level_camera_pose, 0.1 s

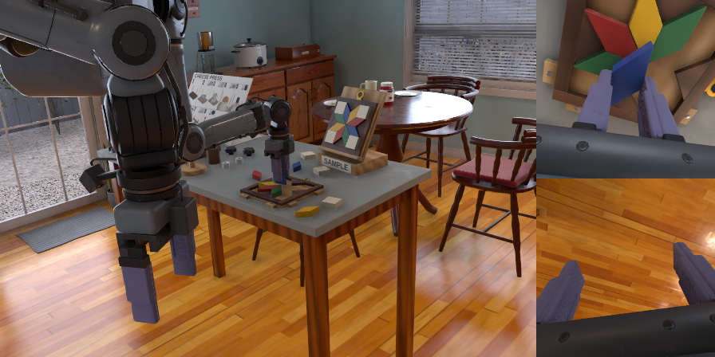R -144 327 549, 0 100 0, 28 0 96, 94. L 5 541 1536, 0 100 0, 59 0 81, 30. Base. Camera 607, -2 34 94, 100 7 0
R464582387500600500528500596094 L501635634500600500559500581030 B500500500

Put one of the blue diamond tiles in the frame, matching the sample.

L506637629500600500570500572000
